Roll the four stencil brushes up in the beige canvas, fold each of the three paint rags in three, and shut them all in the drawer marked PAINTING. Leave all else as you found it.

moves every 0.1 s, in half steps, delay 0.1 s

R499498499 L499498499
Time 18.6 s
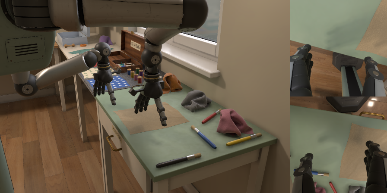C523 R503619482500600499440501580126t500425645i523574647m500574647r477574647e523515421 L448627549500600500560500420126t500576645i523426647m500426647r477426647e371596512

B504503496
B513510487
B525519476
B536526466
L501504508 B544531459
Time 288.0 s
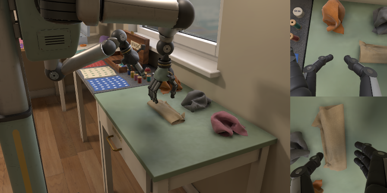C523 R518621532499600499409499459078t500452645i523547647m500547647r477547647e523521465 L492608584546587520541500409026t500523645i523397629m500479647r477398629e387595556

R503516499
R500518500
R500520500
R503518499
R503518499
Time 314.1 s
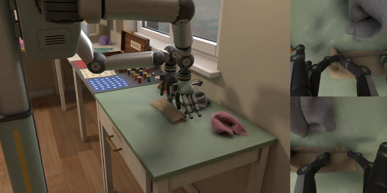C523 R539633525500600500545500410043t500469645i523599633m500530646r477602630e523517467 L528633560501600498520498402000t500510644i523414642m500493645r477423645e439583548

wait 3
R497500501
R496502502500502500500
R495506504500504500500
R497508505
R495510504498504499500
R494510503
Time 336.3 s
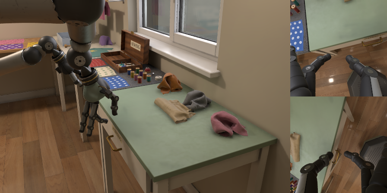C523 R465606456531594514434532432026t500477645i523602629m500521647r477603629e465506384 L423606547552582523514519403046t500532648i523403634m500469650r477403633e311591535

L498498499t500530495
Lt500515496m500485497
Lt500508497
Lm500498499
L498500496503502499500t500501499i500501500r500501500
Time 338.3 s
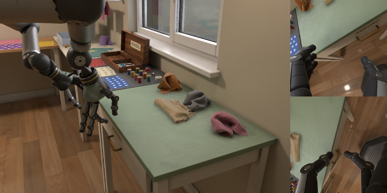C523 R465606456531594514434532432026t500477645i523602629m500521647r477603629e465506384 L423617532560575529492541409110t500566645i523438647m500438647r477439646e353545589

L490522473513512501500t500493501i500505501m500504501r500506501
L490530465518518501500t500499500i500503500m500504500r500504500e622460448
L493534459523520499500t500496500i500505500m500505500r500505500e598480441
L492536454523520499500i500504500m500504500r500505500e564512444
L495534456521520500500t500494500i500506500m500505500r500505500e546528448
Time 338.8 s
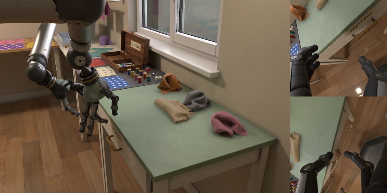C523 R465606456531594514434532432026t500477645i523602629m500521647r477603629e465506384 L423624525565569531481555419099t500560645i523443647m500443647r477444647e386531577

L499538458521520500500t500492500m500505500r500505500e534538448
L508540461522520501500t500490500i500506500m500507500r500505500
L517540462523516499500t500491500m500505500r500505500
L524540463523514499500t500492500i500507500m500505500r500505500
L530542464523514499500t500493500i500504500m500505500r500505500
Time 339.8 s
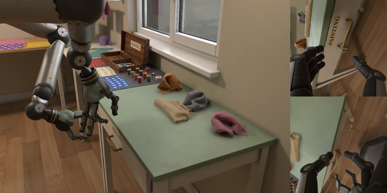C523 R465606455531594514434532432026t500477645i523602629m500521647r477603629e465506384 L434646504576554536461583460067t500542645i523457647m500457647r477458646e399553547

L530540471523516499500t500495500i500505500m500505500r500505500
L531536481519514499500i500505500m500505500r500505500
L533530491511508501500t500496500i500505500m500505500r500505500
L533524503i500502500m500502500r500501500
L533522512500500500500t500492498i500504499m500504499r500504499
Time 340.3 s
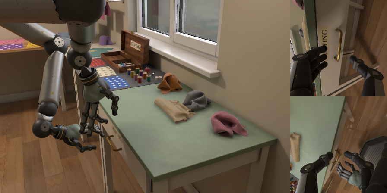C523 R465606455531594514434532432026t500477645i523602629m500521647r477603629e465506384 L444656497580547537457588481055t500536645i523465647m500464647r477465647e399560534

L527518513t500499500i500501500m500501500r500501500
L520512509i500501500m500502500
L512506507
hold
L499498502
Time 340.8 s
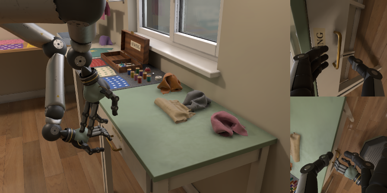C523 R465606455531594514434532432026t500477645i523602629m500521647r477603629e465506384 L451661500580547537457588481049t500534645i523467647m500467646r477467646e399562532

hold
hold
L503502502t500497500i500504500m500503500r500503500
L509506505i500502500m500502500r500502500
L510508506t500488498i500506499m500506499r500506499
L510508506t500498500i500502500m500502500r500502500
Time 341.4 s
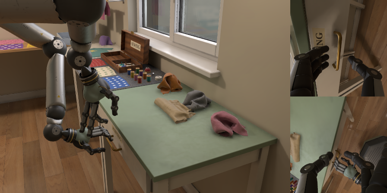C523 R465606455531594514434532432026t500477645i523602629m500521647r477603629e465506384 L452662501580547537457588481046t500533645i523469647m500469647r477468647e399562532

L508508507t500496500i500505500m500505500r500505500
L508508507t500496501i500504501m500504501r500505501
L509506505i500505500m500504500
L510506506t500495500i500505500m500505500r500505500
L510506506t500495500i500506500m500505500r500506500
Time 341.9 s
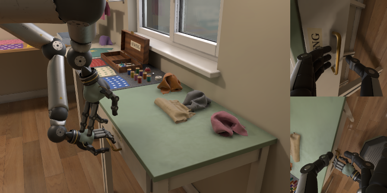C523 R465606455531594514434532432026t500477645i523602629m500521647r477603629e465506384 L455664502580547537457588481034t500526645i523474647m500474647r477475647e398563531

L510506506t500495500i500505500m500505500r500506500
L506502506t500495500i500505500m500505500r500505500
Lt500497499i500502499m500501499r500502499
Lt500492498i500504499m500504499r500504499
Lt500499500i500501500m500501500r500502500
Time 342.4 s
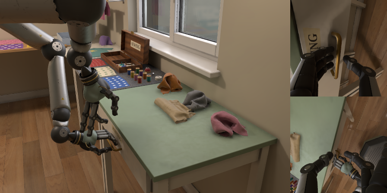C523 R465606455531594514434532432026t500477645i523602629m500521647r477603629e465506384 L458666503580547537457588481021t500520645i523481647m500481646r477481647e398563530

Lt500499500m500500501r500501500
Lt500496499i500502500m500502500r500502500
Lt500498500i500503500m500502500
Lt500497501i500505500m500505500r500504500
Lt500497501r500504500
Li500504500m500504500r500504500
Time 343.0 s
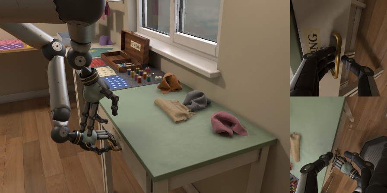C523 R465606455531594514434532432026t500477645i523602629m500521647r477603629e465506384 L458666503580547537457588481013t500515645i523485646m500484646r477486646e398563530

Lt500495500i500505500m500505500r500504500
Lt500495500m500505500r500504500
Lt500495500i500505500m500505500r500504500
Lt500495500i500505500m500505500r500504500
Li500505500m500505500r500505500
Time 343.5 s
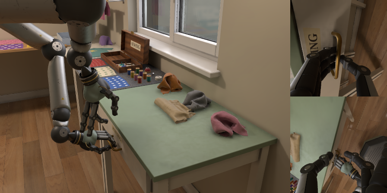C523 R465606455531594514434532432026t500477645i523602629m500521647r477603629e465506384 L458666503580547537457588481001t500509645i523491647m500491647r477491646e398563530

Lt500500499i500500499m500505500r500505500
Lt500492496i500504498m500504498r500503498
Lt500483491i500509496m500508496r500507496
Lt500477487i500513494m500511494r500510494
hold
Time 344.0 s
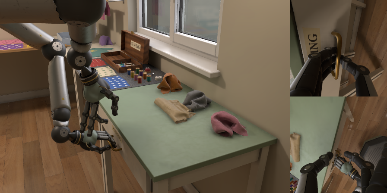C523 R465606455531594514434532432026t500477645i523602629m500521647r477603629e465506384 L458666503580547537457588481000t500506644i523494646m500494646r477494646e398563530

Li500511495m500510495r500510495
Lr500509496
L491492495t500483490m500509496r500508497
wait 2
L488492493
L484492491t500482489
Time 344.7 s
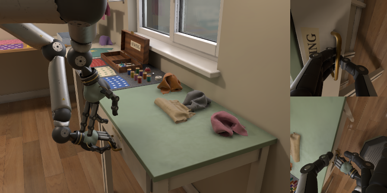C523 R465606456531594514434532432026t500477645i523602629m500521647r477603629e465506384 L459666504580547537457588481000t500503643i523497645m500497645r477497645e398564530

L480492491
L476492489
L471492486
L469492485
L466492483
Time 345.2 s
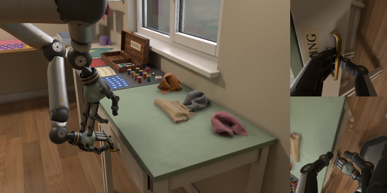C523 R465606456531594514434532432026t500477645i523602629m500521647r477603629e465506384 L455666502580547537457588481000t500503643i523497645m500496645r477497645e397564530

L462492483499500502500
L456492480498500503500r500508496
L453492478
L451492477499500502500
L451492477498500503500
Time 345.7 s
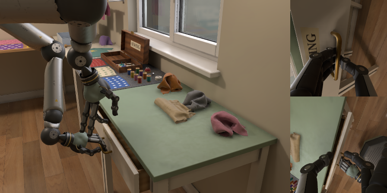C523 R465606456531594514434532432026t500477645i523602629m500521647r477603629e465506384 L447666499579549537456587480000t500503643i523497645m500496645r477497645e396565530

L451492477
L453492478499500502500
L459492479499500502500
L468492484
L478492490
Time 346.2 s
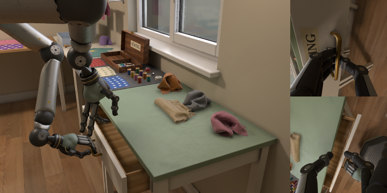C523 R465606456531594514434532432026t500477645i523602629m500521647r477603629e465506384 L438666494578551536454586479000t500503643i523497645m500496645r477497645e395567530

L486492492
hold
hold
L481492489499502502500
L468492484
L455492479499500502500t500482490
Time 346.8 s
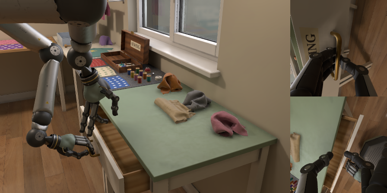C523 R465606456531594514434532432026t500477645i523602629m500521647r477603629e465506384 L435666493578551536453586479000t500503643i523497645m500496645r477497645e395567529

L448492475
L444492473499500502500
L442492472i500509496
L442492472497500501500t500481489m500510495
L442492472
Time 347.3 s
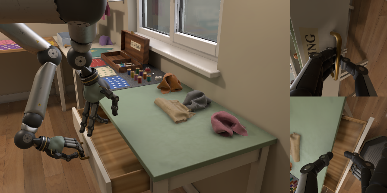C523 R465606455531594514434532432026t500477645i523602629m500521647r477603629e465506384 L425666488577553536452585478000t500503643i523497645m500496646r477497645e393570527

L442494472499500502500r500509496
L444494473
L451492477499500502500
L463492481
L477494487
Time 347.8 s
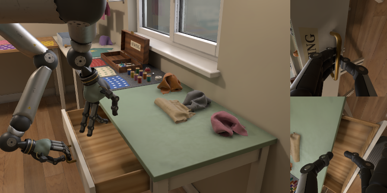C523 R465606455531594514434532432026t500477645i523602629m500521647r477603629e465506384 L413667483577554535451584478000t500503643i523497645m500496646r477497645e389574524

hold
hold
hold
L484492491
L479492488499502502500
L473492487
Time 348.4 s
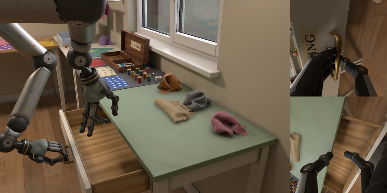C523 R465606456531594514434532432026t500477645i523602629m500521647r477603629e465506384 L410667482576554535451584478000t500503643i523497645m500495646r477497645e389574523

L471492486
L469492485
L468492484
L468492484499500502500
L468492484
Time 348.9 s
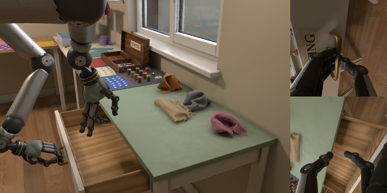C523 R465606455531594514434532432026t500477645i523602629m500521647r477603629e465506384 L405667480576555535450584478000t500503643i523497645m500495646r477497645e387576522

L468492484
L468492484
L468492484
L468492484499500502500
L474492485
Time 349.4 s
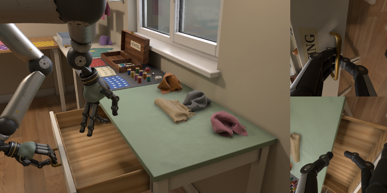C523 R465606455531594514434532432026t500477645i523602629m500521647r477603629e465506384 L400667477576555535450583477000t500503643i523497645m500495646r477497645e384578520

L477492487
hold
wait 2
L493496496t500486492i500508497m500509496r500507497
L497498498t500495498i500503499m500504499r500502499
Lt500501500i500499500m500501499r500499500
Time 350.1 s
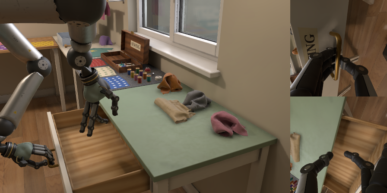C523 R465606456531594514434532432026t500477645i523602629m500521647r477603629e465506384 L398667476575556535449583477000t500503643i523497645m500493647r477497645e383579520

L496496500
Lt500501500i500498500m500502499r500499500
Lm500501499r500499500
Lt500502500i500497500m500499499r500497500
Lt500507500i500492500m500496499r500492500
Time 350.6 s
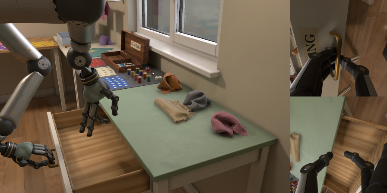C523 R465606455531594514434532432026t500477645i523602629m500521647r477603629e465506384 L397667476575556535449583477000t500506644i523495646m500490647r477495646e383579520

Lt500502500i500497500m500502499r500496500
Lt500504500i500496500m500499499r500496500
Lt500506501i500495501m500496500r500495501
Lt500510501i500492501m500492501r500492501
Lt500512501i500489501m500489501r500489501
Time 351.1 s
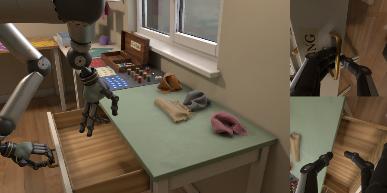C523 R465606455531594514434532432026t500477645i523602629m500521647r477603629e465506384 L397666476575556535449583477006t500512645i523488646m500488646r477488646e383579520

Lt500513500i500488500m500488500r500488500
Lm500492500
Li500495500r500495500
hold
hold
hold
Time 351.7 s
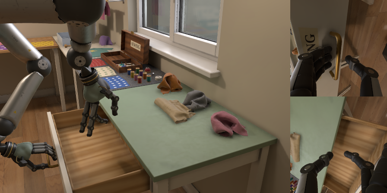C523 R465606455531594514434532432026t500477645i523602629m500521647r477603629e465506384 L397666476575556535449583477033t500526645i523475647m500476647r477475646e383579520

hold
L492494498t500502500i500498500m500498500r500498500
L483488493i500499500
L474482490t500505500i500496500m500495500r500495500
L470476488t500501500i500499500m500499500r500499500e487510502
L467472488t500504500i500496500m500496500r500496500
L470468492t500501500i500499500m500499500r500499500
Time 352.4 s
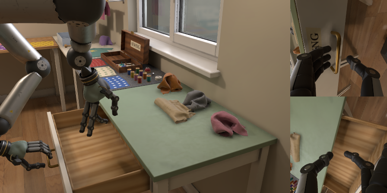C523 R465606455531594514434532432026t500477645i523602629m500521647r477603629e465506384 L393663474575556534449583477039t500529645i523473647m500472647r477472647e382580520

L474454501498500508500t500505500i500495500m500495500r500496500
L482438511493500517500t500501500i500499500m500499500r500499500
L488426521489500519500t500504500i500496500m500496500r500496500
L491418527490500522500t500501500i500499500m500499500r500499500
L497418530490500522500t500505500i500496500m500496500r500496500
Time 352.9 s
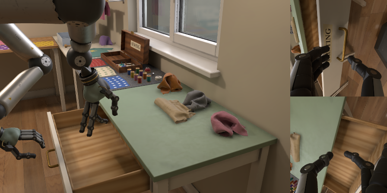C523 R465606455531594514434532432026t500477645i523602629m500521647r477603629e465506384 L387649475569565531441576473045t500532645i523469647m500469647r477469647e382578531

L503422534490500522500t500501500i500499500m500499500r500499500
L523432545490500517500t500504500i500496500m500496500r500496500
L543444557491500511500t500501500i500499500m500499500r500499500
L557454565492500509500t500505500i500495500m500496500r500496500
L564458569491500511500t500501500i500499500m500499500r500499500
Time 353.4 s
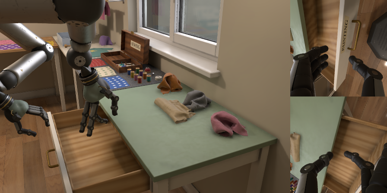C523 R465606455531594514434532432026t500477645i523602629m500521647r477603629e465506384 L391630485556579524428561467052t500536645i523466647m500466647r477466647e375570558

L564460569490500510500t500505500i500496500m500496500r500496500
L564460566491500508500t500501500i500499500m500499500r500499500
L558462561492502507500t500505500i500496500m500495500r500495500
L553466553494502506500t500505500i500495500m500495500r500495500
L552468550495500504500t500502500i500498500m500498500r500498500
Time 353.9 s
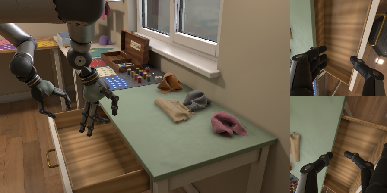C523 R465606456531594514434532432026t500477645i523602629m500521647r477603629e465506383 L408619503547587517422550462058t500539645i523463647m500463647r477463647e345567576

L554470551494500506500t500504500i500496500m500496500r500496500
L553472553494500506500
L560478557494500506500
L572484559494500506500m500499500r500499500
L578492556494500506500
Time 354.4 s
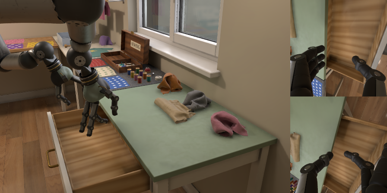C523 R465606456531594514434532432026t500477645i523602629m500521647r477603629e465506383 L423611518542590512419543460068t500544645i523458647m500457647r477458647e327585554

L582498554494500506500e573528420
L585500553494500506500
L585498553493500505500
L585496553493500505500
L582496554494500503500
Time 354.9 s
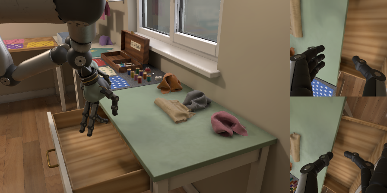C523 R465606456531594514434532432026t500477645i523602629m500521647r477603629e466506384 L446610535537593505416535458069t500544645i523457647m500457647r477457647e346593532

L571496545495500504500
L553498532496500502500
L530498520
L509498508
hold
